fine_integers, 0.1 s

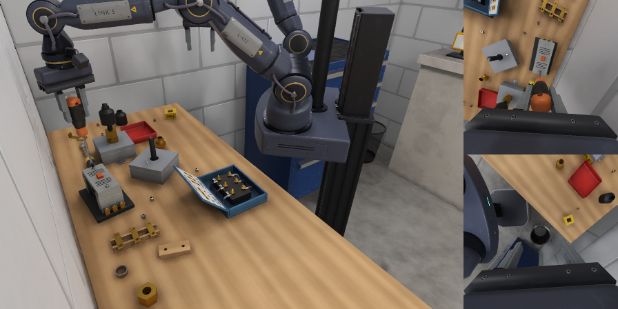R 400 -40 1144, 0 0 -100, 100 5 0, 76. L 568 477 1096, 0 0 -100, 51 86 0, 33. Base. Camera 51 1092 1425, 17 -83 -53, -98 -20 0
40048,-4003,114408,-21593,-22796,14,7567,56843,47651,109608,-8285,-30283,19,3301,0,0,0

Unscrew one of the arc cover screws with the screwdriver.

40076,-3993,114363,-21596,-22794,31,7567,56754,47750,109212,-671,-31357,-20,18,7,-4,-4
